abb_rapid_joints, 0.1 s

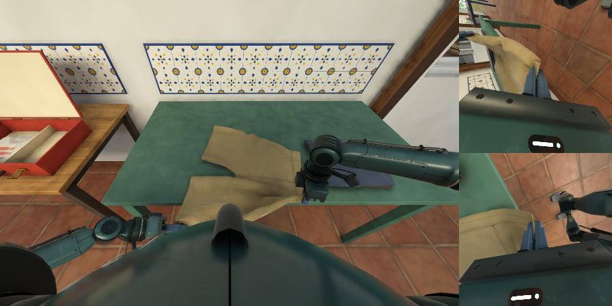R joints 72 59 -94 120 76 -86 -16, 339 -247 899, -12 -9 -99, -98 19 11, 3. L joints -11 63 -38 115 104 -29 0, 272 157 815, 19 -80 -57, 3 59 -81, 3. Torso joints 454. Base. Head 0 48. Camera 108 0 1380, 67 0 -74, 0 -100 0
T_ROB_R: MoveAbsJ [72.0,58.7,-94.3,120.4,75.9,-85.6,-16.0], vmax, fine, tool0;
T_ROB_R: g_MoveTo 3.3;
T_ROB_L: MoveAbsJ [-10.8,63.1,-38.2,115.2,103.6,-29.1,-0.2], vmax, fine, tool0;
T_ROB_L: g_MoveTo 3.1;
Set_torso [454.1];
Set_base [0.0,0.0,0.0];
Set_head [0.1,48.0];

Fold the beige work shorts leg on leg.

T_ROB_R: MoveAbsJ [72.0,58.8,-94.3,120.4,76.0,-85.6,-16.0], vmax, fine, tool0;
T_ROB_R: g_MoveTo 1.2;
T_ROB_L: MoveAbsJ [-7.9,68.3,-39.4,120.9,100.5,-27.9,17.1], vmax, fine, tool0;
T_ROB_L: g_MoveTo 4.2;
Set_base [0.0,0.2,0.0];
